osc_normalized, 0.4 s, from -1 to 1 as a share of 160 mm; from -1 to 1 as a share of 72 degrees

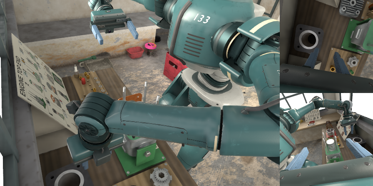R 315 -87 1069, 1 97 -26, 100 -1 -1, 110. L 496 202 895, 0 -22 -97, -100 -5 1, 44. Base. Camera 563 511 1366, -39 -67 -63, -89 45 6

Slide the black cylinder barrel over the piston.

[-0.001, -0.001, 0.002, 0.000, 0.000, 0.000, -1.00, 0.163, -0.101, -0.235, 0.154, 0.009, 0.008, 0.20, 0.000, 0.000, 0.000]
